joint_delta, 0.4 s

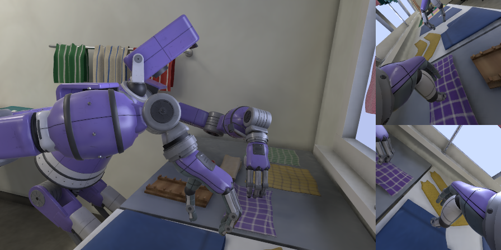R joints 131 95 -83 125 -105 68 -144, 461 -375 884, 0 0 -100, 100 -5 0, 45, tips 15 17 124, 21 77 125, 4 77 125, -13 78 121. L joints 109 13 -64 82 82 -73 -21, 548 -101 829, 0 0 -100, -13 99 0, 42, tips 15 -18 124, 21 -75 125, 4 -76 125, -13 -76 121. Torso joints 260. Base. Camera 503 -798 1157, -22 95 -21, 97 23 6

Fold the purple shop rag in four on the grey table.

R500500500500500500500501t500500500i500500500m500500500r500500500 L496467503430538485382499t500501500i500500500m500501500r500500500
